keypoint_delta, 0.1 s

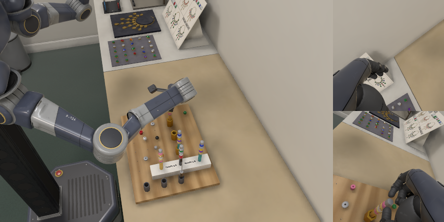R 2 826 776, -16 99 4, 1 -3 100, 10, tips 17 29 106, 18 65 108, 6 43 74, -10 41 66, -21 39 59. L -156 557 1148, 0 100 0, -97 0 -23, 96, tips 15 12 123, 21 -106 124, 4 -106 125, -13 -107 122, -28 -104 102. Base. Camera 974, -1 74 67, 100 1 0

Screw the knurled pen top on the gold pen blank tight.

R499500509513500485491501482t500500500i500500500m500500499r500500500l500500500 L500500500 B500500500
